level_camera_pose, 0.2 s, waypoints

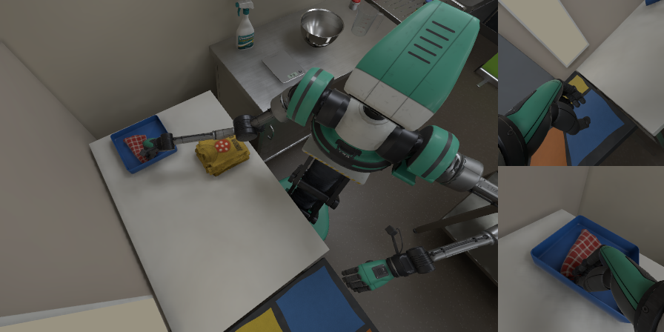R -426 1062 547, -24 94 -23, -70 -1 72, 0, tips 15 40 125, 26 49 125, 4 50 126, -13 47 121, -27 49 109. L 400 907 30, -24 97 -8, 92 25 29, 29, tips 15 -25 124, 21 -68 126, 4 -69 125, -13 -69 122, -27 -70 109. Base. Camera 1916, 5 90 43, 100 -5 0
R393766387476594477430499572000t500500500i500500500m500500500r500500500l500500500 L600727257476597492592525529029t500500500i500500500m500500500r500500500l500500500 B500500500

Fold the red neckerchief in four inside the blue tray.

R394766386476595478430499572000t503526489i494487494m501492496 Lt500501500r500501500
